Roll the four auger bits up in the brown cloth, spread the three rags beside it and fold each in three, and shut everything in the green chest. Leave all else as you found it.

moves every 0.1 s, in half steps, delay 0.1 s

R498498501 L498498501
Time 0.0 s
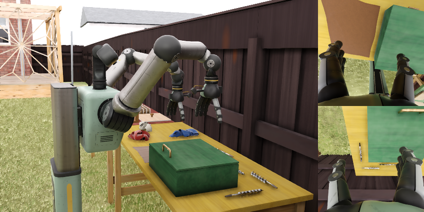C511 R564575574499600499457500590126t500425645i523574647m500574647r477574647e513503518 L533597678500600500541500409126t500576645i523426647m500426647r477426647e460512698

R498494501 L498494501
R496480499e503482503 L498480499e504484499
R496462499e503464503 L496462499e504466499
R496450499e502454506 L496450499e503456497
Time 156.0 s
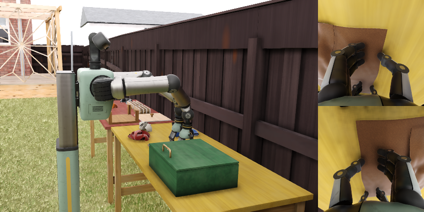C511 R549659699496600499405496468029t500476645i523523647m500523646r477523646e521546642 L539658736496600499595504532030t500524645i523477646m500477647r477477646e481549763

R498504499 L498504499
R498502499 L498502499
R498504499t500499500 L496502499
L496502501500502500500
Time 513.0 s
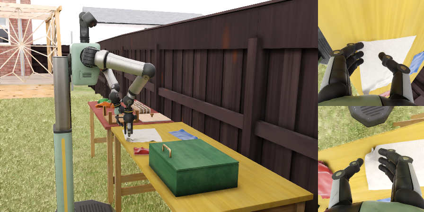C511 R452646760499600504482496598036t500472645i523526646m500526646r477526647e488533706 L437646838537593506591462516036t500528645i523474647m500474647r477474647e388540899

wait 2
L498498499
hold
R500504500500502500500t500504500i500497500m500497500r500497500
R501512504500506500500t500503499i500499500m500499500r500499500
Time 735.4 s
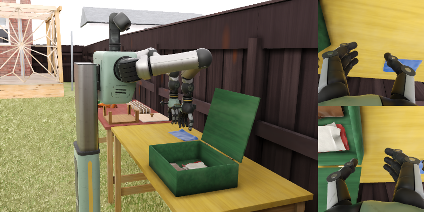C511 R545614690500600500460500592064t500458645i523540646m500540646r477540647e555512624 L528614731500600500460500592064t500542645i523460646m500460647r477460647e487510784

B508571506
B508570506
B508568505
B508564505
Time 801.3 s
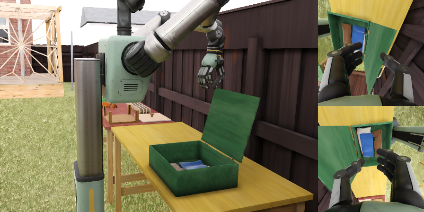C511 R565543597493600497406492466028t500476645i523522646m500522646r477522646e556453526 L587544666495600498590506542042t500531645i523471646m500471646r477471647e514462674

R489488536 L545498521500514500500
R488490532501500502500 L540498518500512500500
R491494519 L525498510
R495496505
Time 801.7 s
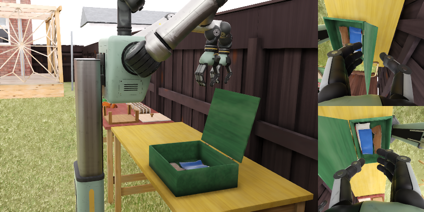C511 R564541604492600497406491466028t500476645i523522646m500522646r477522646e556453532 L596544670494600497594507534042t500531645i523471646m500471646r477471647e522466664

L496498499501500498500
R495498497
hold
hold
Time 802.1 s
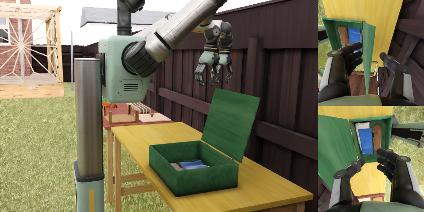C511 R563541604492600497406491466028t500476645i523522646m500522646r477522646e556453532 L595544670495600498594505534042t500531645i523471646m500471646r477471647e521466664

hold
R499500498 L497500497
R499500498 L497500495
hold
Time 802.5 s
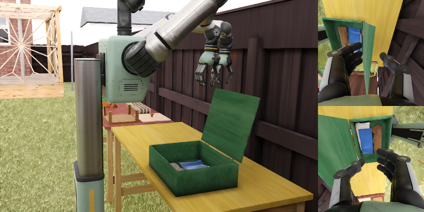C511 R564541604492600497406491466028t500476645i523522646m500522646r477522646e556453532 L596544670495600498594506534042t500531645i523471646m500471646r477471647e521466664

hold
hold
L496500499
L496506499t500497500i500503500m500503500r500503500
L495514497t500496500i500505500m500504500r500505500
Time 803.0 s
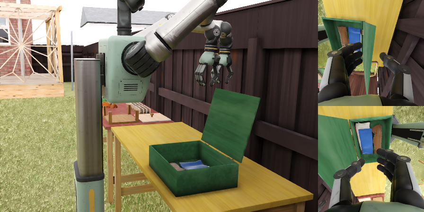C511 R564541603492600497406491466028t500476645i523522646m500522646r477522646e556453532 L596544670495600498594505534042t500531645i523471646m500471646r477471647e521466665

L495520497t500496500
L493522498500502500500t500496500i500505500m500504500r500505500
L493522498t500500501i500500501m500499500r500501500
L493522496t500497500i500501500m500501500r500502500
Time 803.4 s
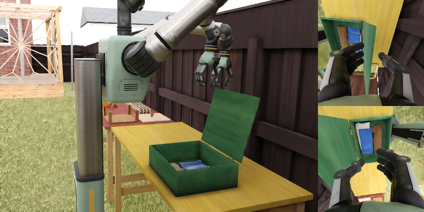C511 R564541604492600497406491466028t500476645i523522646m500522646r477522646e556453532 L595549669495600498594506533033t500526645i523476646m500476646r477476646e521468667

L495522497t500499500i500501500
L495522497m500500501r500501500
L495520497t500496499i500503500m500501500r500502500
L496522499t500499500i500501500r500501500
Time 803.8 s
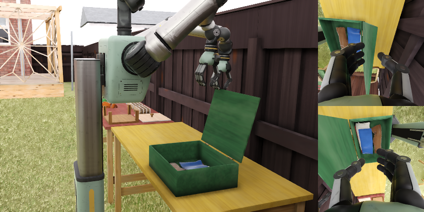C511 R564541604492600497406491466028t500476645i523522646m500522646r477522646e556453532 L595554669495600498594506533033t500525645i523477647m500475647r477477646e521470670

L496522499
L495522497t500497500i500502500m500502500r500502500
L495516497t500499500i500501500m500501500r500499500
Lr500501500
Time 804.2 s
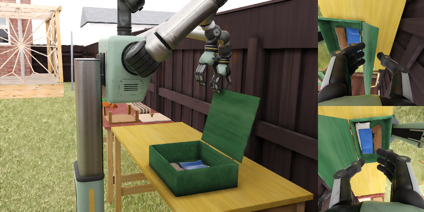C511 R564541604492600497406491466028t500476645i523522646m500522646r477522646e556453532 L595559669495600498594506533029t500523645i523478647m500477646r477479646e522472672

Lt500501500i500499500m500501500r500499500
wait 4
L496498499
L496496499
hold
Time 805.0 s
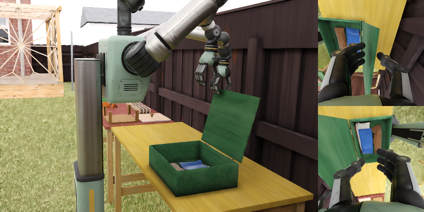C511 R564541604492600497406491466028t500476645i523522646m500522646r477522646e556453532 L595559669495600498594506533029t500524645i523478647m500478646r477478646e521472672

hold
hold
Lt500497500i500504500m500503500r500503500
Lt500496500i500505500m500504500r500505500
Lt500496500i500505500m500504500
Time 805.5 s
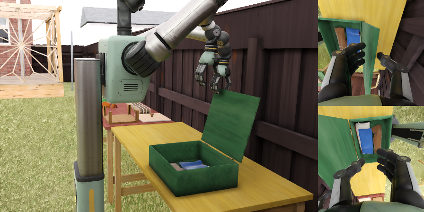C511 R564541604492600497406491466028t500476645i523522646m500522646r477522646e556453532 L594559669495600498594505533025t500522645i523480647m500480646r477480646e521472672

Lt500496500i500505500m500504500r500505500
Lt500496500i500505500m500504500r500505500
Lt500496500i500505500m500504500r500505500
Lt500496500i500505500m500504500r500505500
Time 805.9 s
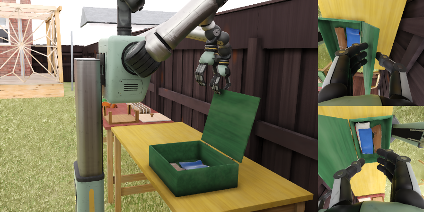C511 R564541604492600497406491466028t500476645i523522646m500522646r477522646e556453532 L594559669495600498594506533016t500518645i523486647m500484646r477486647e522472672

Lt500496500i500505500m500504500r500505500
Lt500496500i500505500m500504500r500505500
Lt500501500i500505500m500504500r500505500
Lt500501500i500501500m500504500r500501500
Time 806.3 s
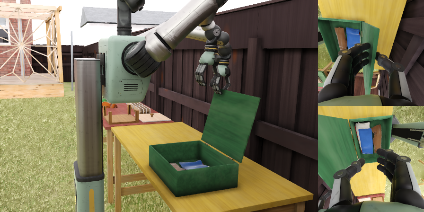C511 R564541603492600497406491466028t500476645i523522646m500522646r477522646e556453532 L594559669495600498594506533009t500516645i523490647m500489646r477490647e521472672

Lm500504500
Li500500499m500504500r500499499
Li500502499m500499500r500501499
Lt500493497i500506498m500503498r500505498
Lt500486494i500509497m500507497r500509497
Lt500481492i500512496m500510496r500511496
Lt500483492i500511495
hold
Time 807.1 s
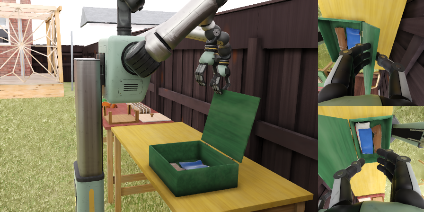C511 R564541604492600497406491466028t500476645i523522646m500522646r477522646e556453532 L594559669495600498594506533005t500514644i523492647m500492646r477492646e522472672

hold
L491498498502500499500
L484496496503500497500
L478494493
L473492491501500498500
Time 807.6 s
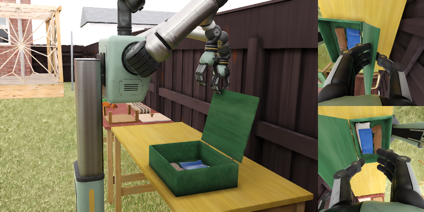C511 R564541603492600497406491466028t500476645i523522646m500522646r477522646e556453532 L592558668496600499594504534005t500514644i523492646m500492646r477492646e519470674

L470492489501500498500
R498498499 L466492488501500496500
L463492487501500496500
L462492487503500497500
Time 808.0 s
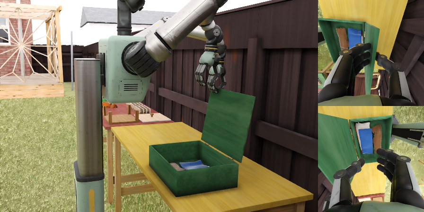C511 R564541603492600497406491466028t500476645i523522646m500522646r477522646e556453532 L586557666499600500594501534005t500514644i523492646m500492646r477492646e513467681

L461494485503500497500
L459494486501500496500e473488522
L455496485501500496500
L452496484501500496500
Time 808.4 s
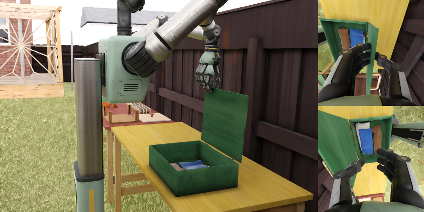C511 R564541603492600497406491466028t500476645i523522646m500522646r477522646e556453532 L578556663502600501594498534004t500513644i523492646m500492646r477492646e506464686

L452498484501500496500
L454500483501500498500
L455500485503500497500
L454502483503500495500t500485494i500511495r500511495
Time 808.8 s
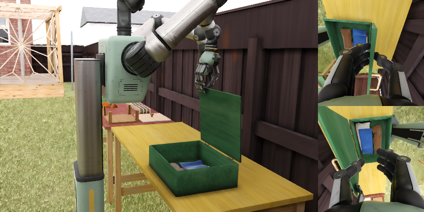C511 R564541603492600497406491466028t500476645i523522646m500522646r477522646e556453532 L568556659505600503594494534004t500513643i523492647m500492646r477492646e500463692

L452504484501500496500
L453504485501500498500
L455506485501500498500e482496511
L457506486501500498500
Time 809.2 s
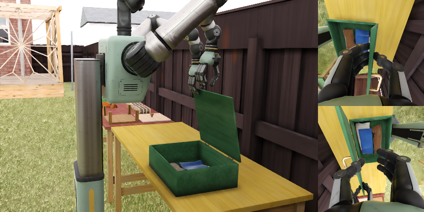C511 R564541603492600497406491466028t500476645i523522646m500522646r477522646e556453532 L559558656508600504594491533004t500513643i523492647m500491646r477492647e495463696

L460506488501500498500
L464506489501500496500
L464508489501500498500
L466508490501500498500
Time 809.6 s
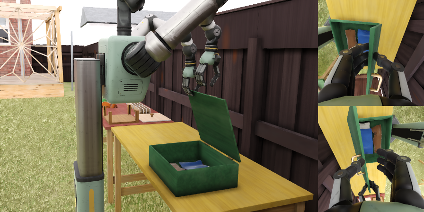C511 R564541604492600497406491466028t500476645i523522646m500522646r477522646e556453532 L550560653512599505594488533004t500512643i523491647m500491647r477491647e491463698

L471506491501500498500t500487494i500512494m500510495r500512494
L475504492
L478504493
L482502496502500499500
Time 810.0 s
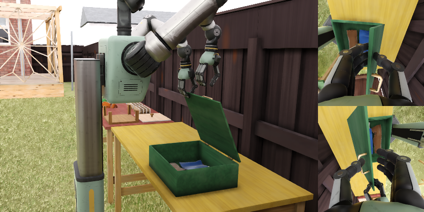C511 R564541603492600497406491466028t500476645i523522646m500522646r477522646e556453532 L546562652513599505593486533004t500512643i523491647m500491647r477491647e490464700

L489500499
hold
hold
hold
R503502512499500502500
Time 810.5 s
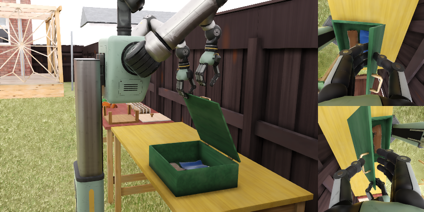C511 R564541603492600497406491466028t500476645i523522646m500522646r477522646e556453532 L545562651514599506593485533004t500512643i523491647m500491647r477492647e490464700

R509504525497500505500
R510504530498500507500 L498496501t500488495i500513494
R510504530498500507500
R511504528498500507500
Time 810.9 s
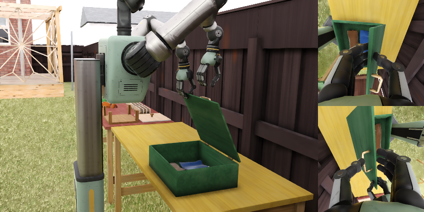C511 R566542609487599496407487467028t500476645i523522646m500522646r477522646e556454540 L545562651514599506593485533004t500512643i523491647m500491647r477492647e490464700

R512504530498500507500 L498498499
R512504530498500507500
R511506528498500507500
R511506528498500507500
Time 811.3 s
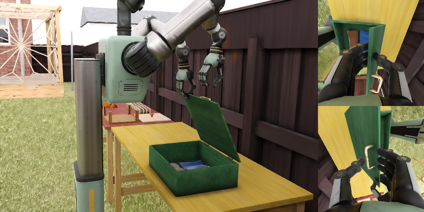C511 R569543615482598493408481467028t500476645i523522646m500522646r477522646e555457550 L545562651514599506593485533004t500512643i523491647m500491646r477492647e490464700

R511506528498500507500
R510506524498500507500
R507508521498500507500
R502514514498500507500
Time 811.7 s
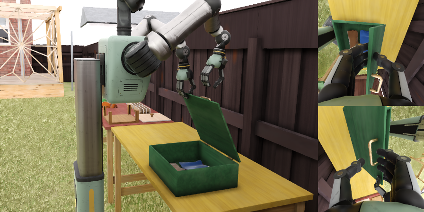C511 R572545621476597491409475467028t500476645i523522646m500522646r477522646e553460560 L545562651514599506593485533004t500512643i523491647m500491646r477492647e490464700

R498520509498500507500
R495522503498500507500 Lt500489496r500513493
R492524500498500507500
R490526501499500504500
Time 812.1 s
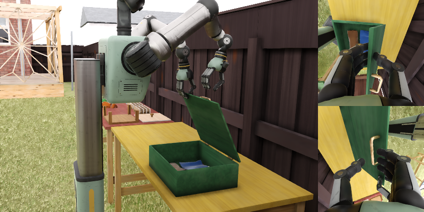C511 R572549624471595489411469468028t500476645i523522646m500522646r477522646e554464565 L545562651514599506593485533004t500513643i523491647m500491646r477492646e490464700

R492524500499500504500
R493514498
hold
hold
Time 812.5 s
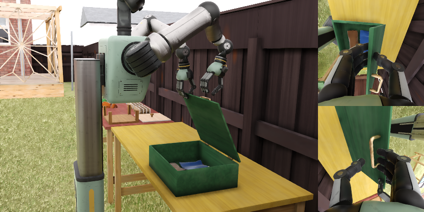C511 R570554624468594488411466468028t500476645i523522646m500522646r477522646e555466566 L545562651513599506593485533004t500513643i523492647m500491646r477492646e490464699

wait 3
R497498497
hold
hold
R495502495t500504500i500497500m500497500r500497500
R495506495501502502500t500502499i500499500m500499500r500499500
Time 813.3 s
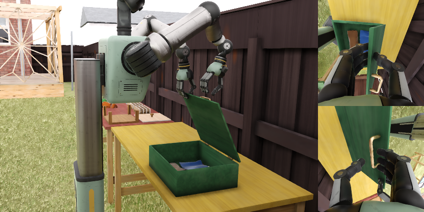C511 R570553624468594488411466468028t500476645i523522646m500522646r477522646e555466565 L545562651514599506593485533004t500513643i523492647m500491646r477492646e490464699

R495510495t500505499i500498500m500498500r500498500 Li500514493r500513493
R493514496t500502500i500498500m500498500r500498500
R490518494t500501500i500499500m500499500r500499500
R490520494t500504499i500498500m500498500r500498500
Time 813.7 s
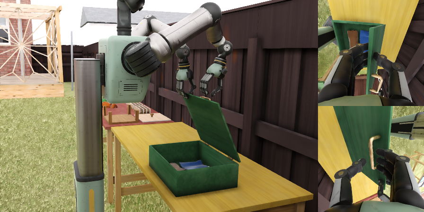C511 R569556623467594489411465469022t500480644i523519646m500520646r477519646e557468564 L545562651513599506593485533004t500513643i523492647m500491646r477492646e490464699

R491518496t500499500i500501500m500501500r500501500
R490518494t500502500i500499500m500499500r500499500
R490518494t500499501 Lt500490497
R493516496
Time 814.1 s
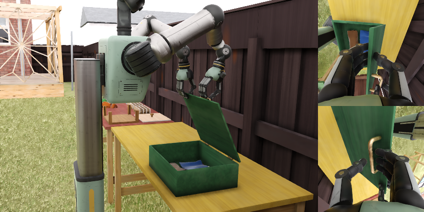C511 R568561623467594489411465469021t500481644i523519646m500519646r477519646e559470562 L545562651514599506593485533004t500513643i523492647m500491646r477492646e490464699

R493514496
R493512496
R495510495
R495508495
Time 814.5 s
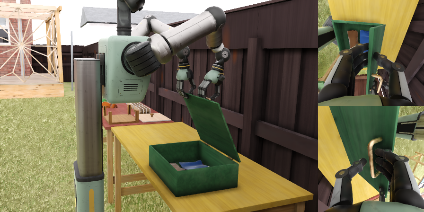C511 R567564623467594489411465469021t500480645i523518646m500519646r477518646e561472562 L545562651513599506593485533004t500513644i523492647m500492646r477492646e490464699

R495504497
R497502497
R497502497
R497502497
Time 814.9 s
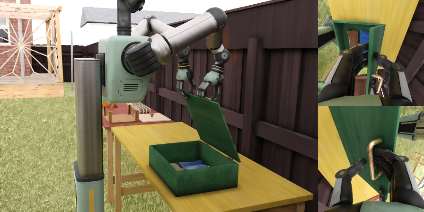C511 R566565622467594489411466469021t500480645i523518646m500519646r477518646e561472561 L545562651514599506593485533004t500513644i523492647m500492646r477492646e490464699

hold
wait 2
Rt500504500i500497500m500498500r500497500
R496498499499498498500t500505500i500496500m500496500r500496500
Rt500505500i500496500r500496500
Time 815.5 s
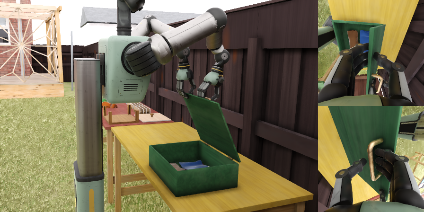C511 R566565622467594489411466469019t500481645i523517646m500518646r477517646e561472562 L545562651513599506593485533004t500513644i523492647m500492646r477492646e490464699

Rt500505500i500496500m500496500r500496500
Rt500505500i500496500m500496500r500496500
R497498497t500505500i500496500m500496500r500496500
Rt500505500i500496500m500496500r500495500
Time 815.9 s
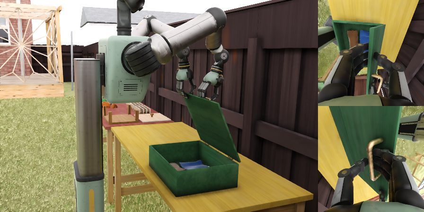C511 R566565622468594488411466468008t500487645i523512646m500513646r477512646e561472562 L545562651514599506593485533004t500513644i523492647m500492646r477492646e490464699

Rt500505500i500496500m500496500r500495500
Rt500505500i500496500m500496500r500495500
Rt500504500i500496500m500496500r500495500
Ri500496500m500496500
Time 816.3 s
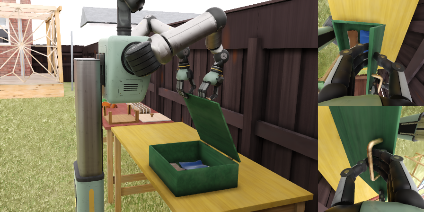C511 R566565622468594488411466468000t500492645i523508646m500509646r477507647e561472562 L545562651513599506593485533004t500513644i523492647m500492646r477492646e490464699

Rt500501500i500499500m500498500r500499500
Rt500506497i500498499m500497499r500498499
Rt500505498m500498499
Ri500499500
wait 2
R497500497501500502500 Lt500494498i500507497m500505498r500507497
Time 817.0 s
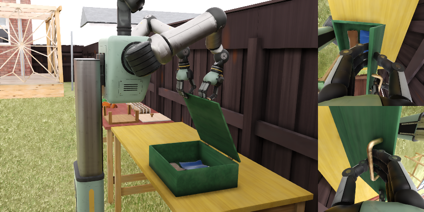C511 R566565622468594488411466468000t500494645i523505646m500509647r477504646e561472562 L545562651513599506593485533004t500513644i523492647m500492646r477492646e490464699

Lt500499500i500501500m500501500r500501500
Lt500501500i500499500m500499500r500499500
Lt500501500
Lt500501500i500500499m500499499r500500499
Lt500501499i500499499r500499499
L499498498t500505499i500495499m500495499r500495499
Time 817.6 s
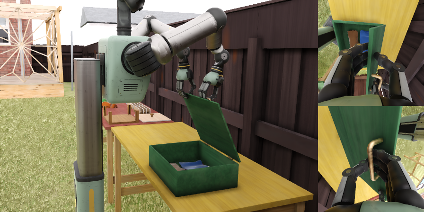C511 R566565622467594488412465468000t500495645i523505646m500509647r477504646e561473562 L545562651513599506593486533008t500515644i523490647m500489646r477490646e490464700

Lt500511500i500488499m500488500r500488500
L499494496t500512501i500485499m500484500r500484500
L497490497t500508501i500487499
L497488495t500503501i500495500m500495500r500495500
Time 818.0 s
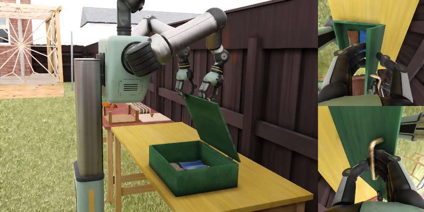C511 R566565622467594488412465468000t500495645i523505646m500509647r477504646e561473562 L545562652513599506593486533030t500524644i523478646m500477646r477478646e490464700

L497484495i500500501m500500501
R499498496500502500500 L495478495m500502500r500502500e491488496
L495474495m500502500e487486497
L495470495e487488497
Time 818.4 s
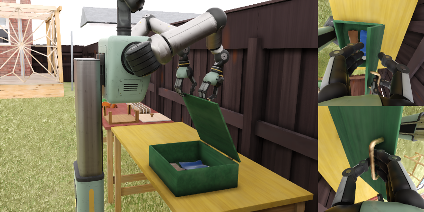C511 R566565622467594488412465469000t500495645i523505646m500509647r477504646e561473561 L545558651513599506593486533034t500526645i523475647m500475647r477475646e487461699

Re495496505 L495468495e487488497
L497468495e489488497
L495472495e491490498
L497482495500500500500e496494499
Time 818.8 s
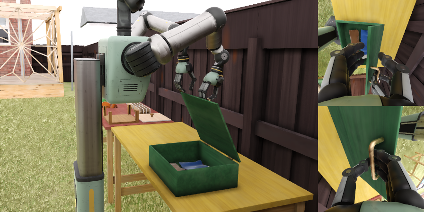C511 R566565622467594488412465469000t500495645i523505646m500509647r477504646e561472562 L544552651513599506593485533033t500526645i523476647m500476646r477476646e484459698

hold
hold
hold
hold
hold
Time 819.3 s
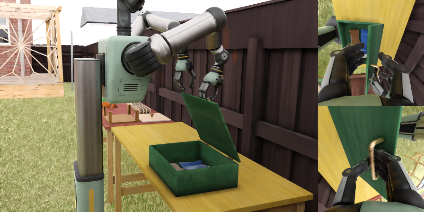C511 R566565622467594488412465469000t500495645i523505646m500509647r477504646e561472562 L544550651513599505593486533033t500526645i523476647m500476646r477476646e484458698

L499498496
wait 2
R495500495 L495498503
R488502495501498498500 L490498511499500502500
R483502492 L489496515
R481502491 L489496515
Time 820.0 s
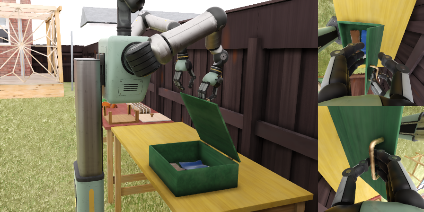C511 R564566622468594488411466468000t500495645i523505646m500509647r477504646e562472560 L543550653512599505593487533033t500526645i523476647m500476646r477476646e482459700

R479504489502500499500 L488496516
R474508488501500498500 L489496513499500502500
R474510486 L489496513
R472510487 L489496515
